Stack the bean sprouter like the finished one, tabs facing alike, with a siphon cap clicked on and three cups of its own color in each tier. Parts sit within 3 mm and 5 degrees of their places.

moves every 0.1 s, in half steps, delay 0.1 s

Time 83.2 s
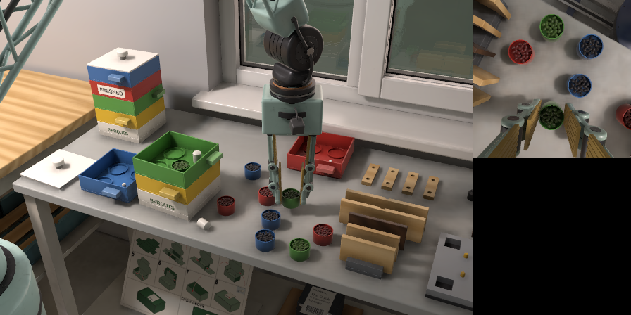C531 R523665490501600500400501508040e468481459

R441408523499486502500
R425416529499486502500
R411430536498486504500
R403438539500486504500
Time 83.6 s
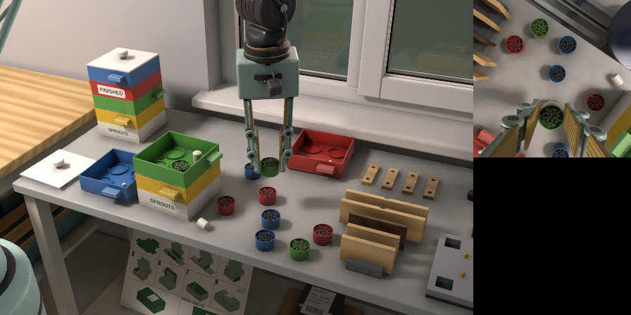C531 R508647496503600499400503498040e448468456

R398450539500484504500
R394458539500484504500
R391468544502486505500
R389474544501486507500
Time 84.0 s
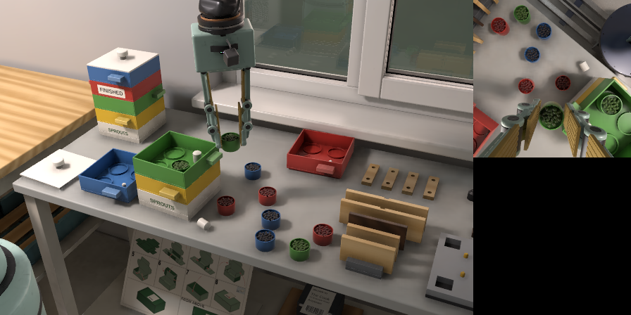C531 R486637505503600499401503487040e430460455

R388486543501484507500
R388498541500486504500
R405512538502488505500
R427522528502490505500
